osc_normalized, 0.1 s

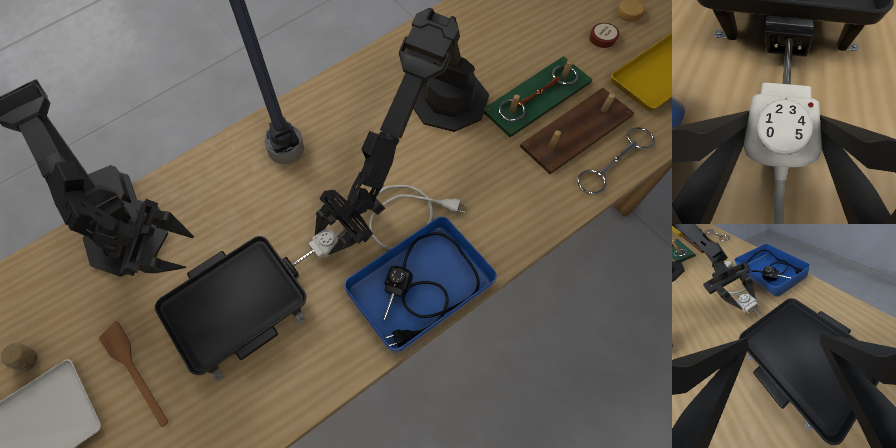R 297 -311 230, 41 67 -62, 85 -52 0, 66. L 323 -21 39, 13 -67 -73, -98 -20 1, 54. Camera 869 -151 1232, -43 13 -89, 42 91 -7

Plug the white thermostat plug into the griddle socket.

[0.000, 0.000, 0.000, 0.000, 0.000, 0.000, -1.00, -0.002, -0.005, 0.001, 0.000, 0.000, 0.000, -0.34]
